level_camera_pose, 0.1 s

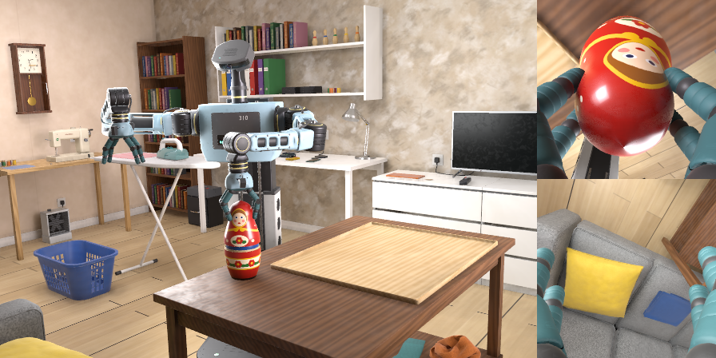R -525 235 1882, 0 100 0, 97 0 -24, 112, tips 19 -66 131, 19 66 131, -19 66 131, -19 -66 131. L -99 381 1598, 1 100 1, -98 1 -19, 59, tips 20 36 130, 19 -39 131, -19 -40 131, -19 37 131. Base. Camera 1339, -1 17 99, 100 3 0
R369559720500600500597500476112t500500500i500500500m500500500r500500500 L475595649501600501402501481059t500500500i500500500m500500500r500500500 B500500500

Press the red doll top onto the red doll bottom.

L475598649500600501402501481044t498472493i503545485m503545486r503457485
